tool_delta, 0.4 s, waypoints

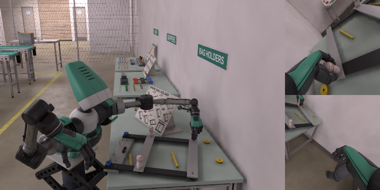R -215 465 736, 0 100 1, 99 -1 16, 45, tips 15 17 124, 21 76 125, 4 76 125, -13 77 122, -28 79 109. L 333 757 1516, 0 100 0, 2 0 100, 28, tips 13 -24 125, 24 -68 125, 6 -67 125, -10 -43 56, -22 -42 51. Base. Camera 821, 0 30 95, 100 0 0

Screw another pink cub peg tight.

R500500500500499501501t500500500i500501500m500500500r500500500l500500500 L500501500499500435518t501509500i500492500m500491500r500502506l500502505 B500500500
